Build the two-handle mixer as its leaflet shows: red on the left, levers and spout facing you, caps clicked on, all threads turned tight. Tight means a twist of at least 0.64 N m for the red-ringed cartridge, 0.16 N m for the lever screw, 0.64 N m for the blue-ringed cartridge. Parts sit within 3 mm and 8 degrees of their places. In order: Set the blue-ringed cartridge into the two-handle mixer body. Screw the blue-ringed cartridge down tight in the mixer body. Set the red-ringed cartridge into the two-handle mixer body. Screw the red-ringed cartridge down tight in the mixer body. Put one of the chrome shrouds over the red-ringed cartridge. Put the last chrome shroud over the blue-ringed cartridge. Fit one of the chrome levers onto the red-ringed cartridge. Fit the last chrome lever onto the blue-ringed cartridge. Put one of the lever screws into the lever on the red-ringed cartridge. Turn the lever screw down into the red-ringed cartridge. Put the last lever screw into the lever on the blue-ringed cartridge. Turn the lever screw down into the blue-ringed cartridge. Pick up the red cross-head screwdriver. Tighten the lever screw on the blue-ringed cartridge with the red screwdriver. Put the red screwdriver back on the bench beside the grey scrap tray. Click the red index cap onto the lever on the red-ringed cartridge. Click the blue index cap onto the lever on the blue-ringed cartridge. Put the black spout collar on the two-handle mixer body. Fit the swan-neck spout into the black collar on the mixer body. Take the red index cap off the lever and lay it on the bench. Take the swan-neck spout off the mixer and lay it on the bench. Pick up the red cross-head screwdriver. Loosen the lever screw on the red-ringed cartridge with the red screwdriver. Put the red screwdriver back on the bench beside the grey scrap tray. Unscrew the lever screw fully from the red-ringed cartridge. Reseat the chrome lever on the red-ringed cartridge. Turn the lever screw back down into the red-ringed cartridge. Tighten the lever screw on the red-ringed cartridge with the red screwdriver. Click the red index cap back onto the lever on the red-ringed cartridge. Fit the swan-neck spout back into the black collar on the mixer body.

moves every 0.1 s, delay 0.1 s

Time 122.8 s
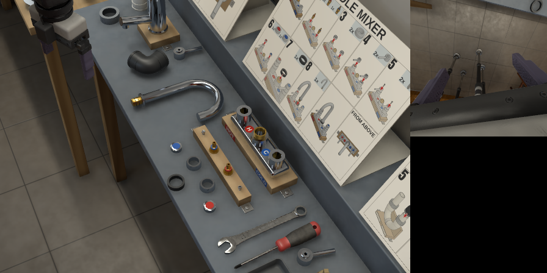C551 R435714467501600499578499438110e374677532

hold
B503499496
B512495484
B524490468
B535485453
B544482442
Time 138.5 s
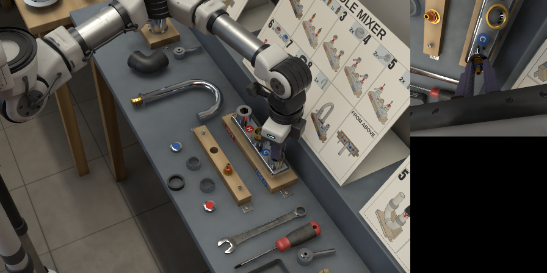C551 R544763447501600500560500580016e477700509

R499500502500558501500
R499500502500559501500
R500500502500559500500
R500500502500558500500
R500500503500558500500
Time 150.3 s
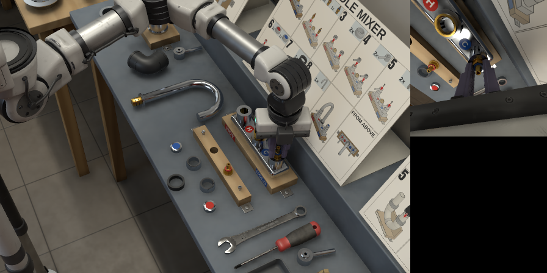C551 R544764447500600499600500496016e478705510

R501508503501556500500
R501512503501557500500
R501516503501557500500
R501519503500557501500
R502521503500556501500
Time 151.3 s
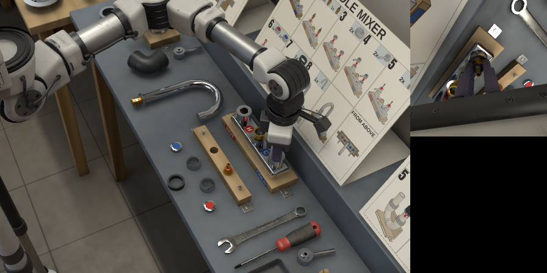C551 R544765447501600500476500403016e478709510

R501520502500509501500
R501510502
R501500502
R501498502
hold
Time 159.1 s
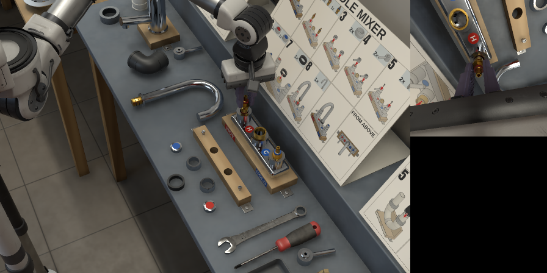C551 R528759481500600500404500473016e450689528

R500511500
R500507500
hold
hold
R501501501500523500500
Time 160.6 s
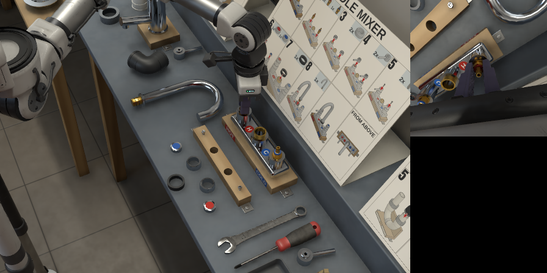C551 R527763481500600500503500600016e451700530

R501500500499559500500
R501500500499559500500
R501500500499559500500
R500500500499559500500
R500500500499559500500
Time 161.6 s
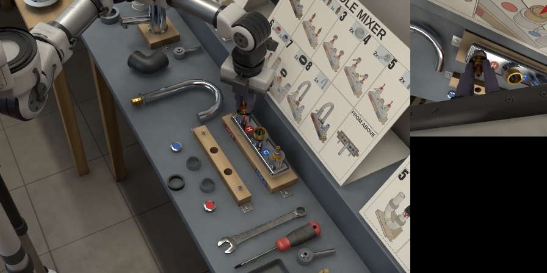C551 R527763481500600500584499445016e451707531

R500499500500559500500
R499499500500559500500
R499499501500555500511
R499499501500535500500
R499499501500514500500
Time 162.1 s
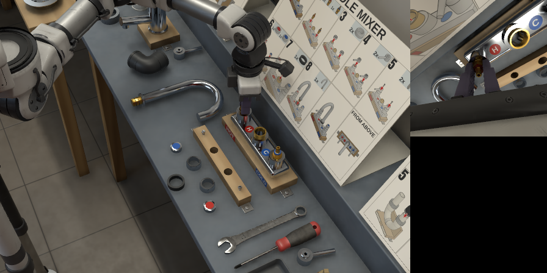C551 R528763481500600499499499400016e452709531

hold
hold
R500500500
R500500500500496500500
R500500500500477500500
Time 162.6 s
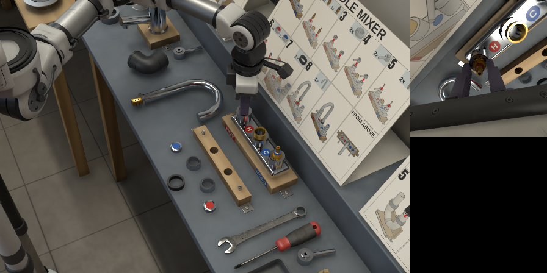C551 R527763481501600499495500400027e451709532

R500500500500455500500e500499500
R500500500501444501500
R500500499500442500500
R500500500500442500500
R500500500500442500500
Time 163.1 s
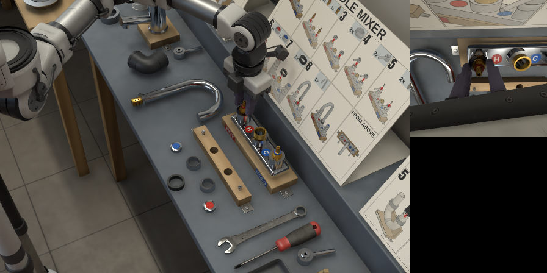C551 R527763481500600500577500437027e451707531

R500500500500442500500e501498499
R500500499500441500500
R500500500500441500500
R500500500501442500500
R500500500501442500500
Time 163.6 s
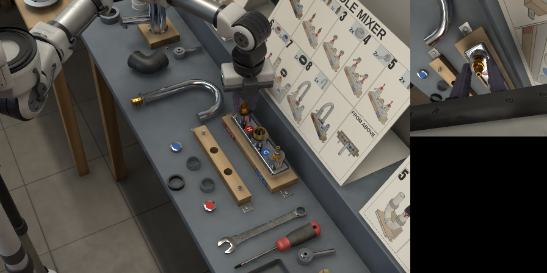C551 R527763481500600500597500526027e451706531

R500500499500442500500
R500500500500441500500
R500500500500441500500e500495499
R500500500500442499500
R500500500501442499500
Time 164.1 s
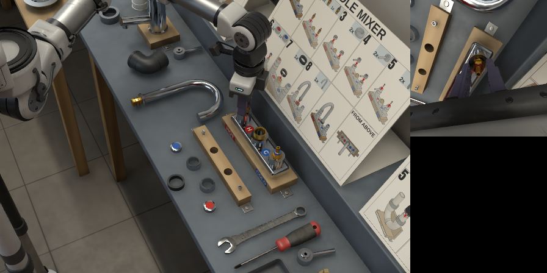C551 R527763481500600500526501597027e451702531

R500500500501442500500
R501500499500442500500
R501500500500442500500
R500499500500445500473e501494498
R500500500500465500500
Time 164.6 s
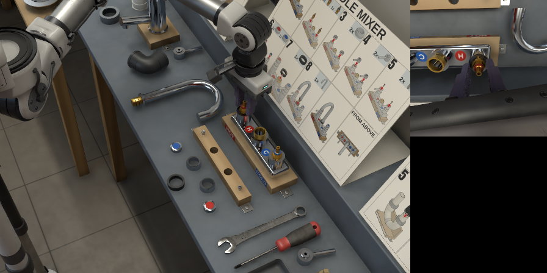C551 R528763481500600500430500571027e451697530

R500500500500486500500
hold
hold
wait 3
R501500500500524500500
R500500500500547500500
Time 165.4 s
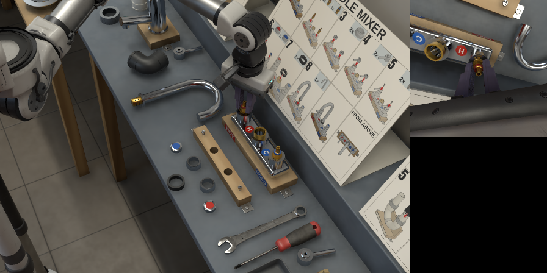C551 R527763481500600500418500557016e451697530

R500500500499558500500
R500500500499559500500
R500500500499559500500
R500500500499559500500
R500500500499559500500
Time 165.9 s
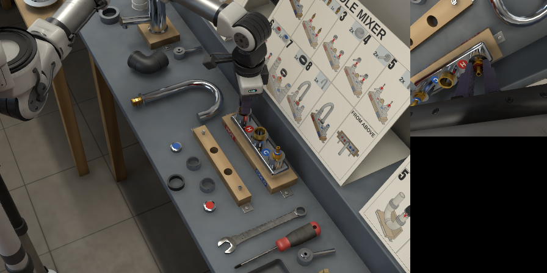C551 R527763481500600500506500600016e451701531

R500500500500558500500
R500500500500558500500
R500500500499559500500
R500500500499559500500
R500500501500559500500
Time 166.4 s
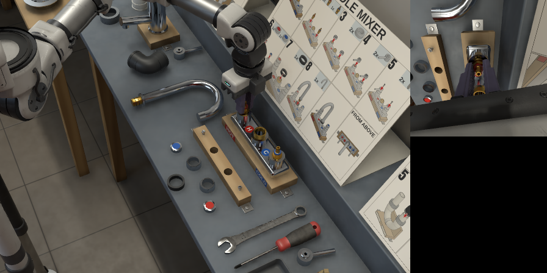C551 R527763481500600500585500553016e451704531

R500500501500558500500
R500500501500558500500
R500500501500559500500
R500500501500559501500
R500500501500558501500
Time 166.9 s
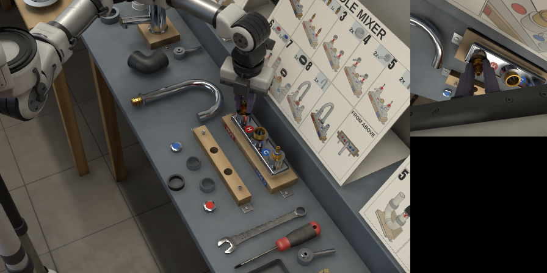C551 R527763481501600500588499453016e451707531

R500500501500558500500
R500500501500559500500
R500500501500555500511
R500500501500535500500
R500500501500514500500
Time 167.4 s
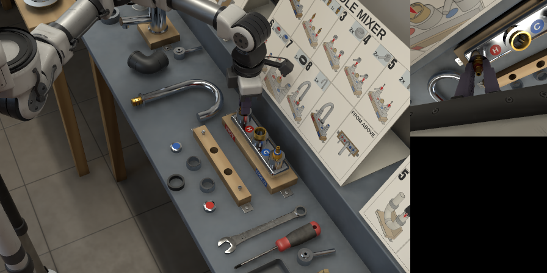C551 R527763481500600500505500400016e452709531

hold
hold
hold
R500500500500496500500
R500500500500476500500
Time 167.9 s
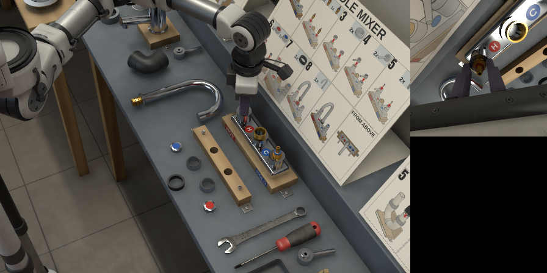C551 R527763481500600500492500400027e452710532

R500500500500453500500e500500500
R500500500500441500500
R500500500500440500500
R500500500500440500500
R500500499500439500500
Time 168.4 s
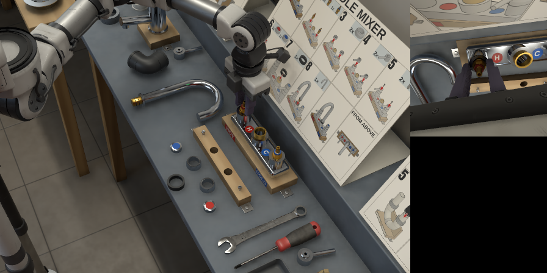C551 R527763481500600500563500423027e452709531

R500500499500439500500
R500500500500439500500e501497499
R500500500501439500500
R500500500500439500500
R500500499500439500500
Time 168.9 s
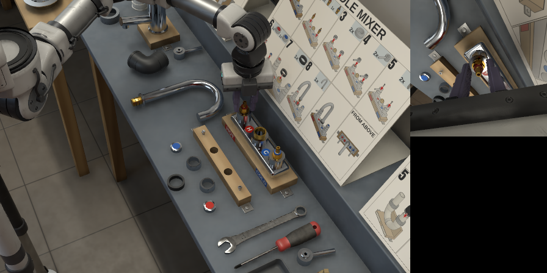C551 R527763481500600500598500521027e452706531

R500500500500439500500
R500500500501439500500
R500500500501439500500e500494499
R500500499500440499500
R501500500500440499500
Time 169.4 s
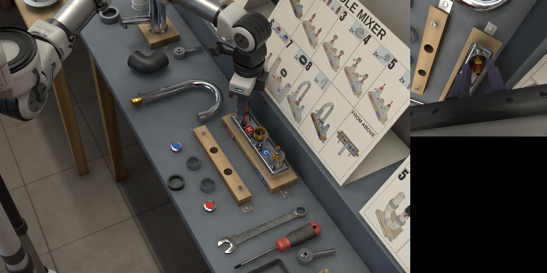C551 R527763481500600500526500596027e451702531

R500500500500439500500
R500500500500439500500
R500500500500439500500
R501499501500439500500e500492498
R500500500500439500500
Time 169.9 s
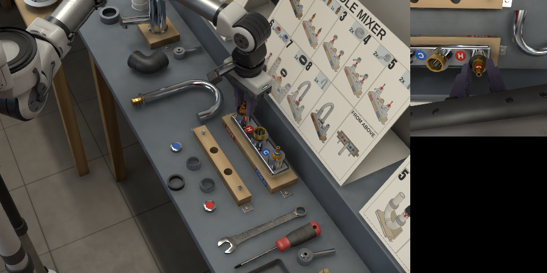C551 R527763481500600500427501568027e451697530

R500500500501440500500
R500500500501440500500
R500500500500443500473
R500500500500463500500
R500499500500485500500e500500500
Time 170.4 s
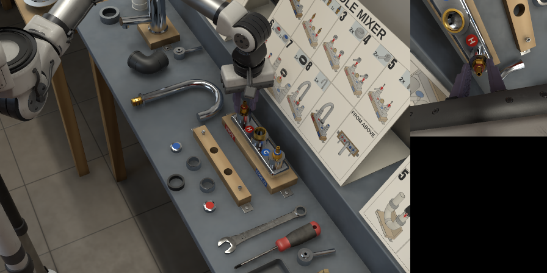C551 R528763481500600500405500469027e451691528

R500500500
hold
hold
hold
hold
R501500501500525500500
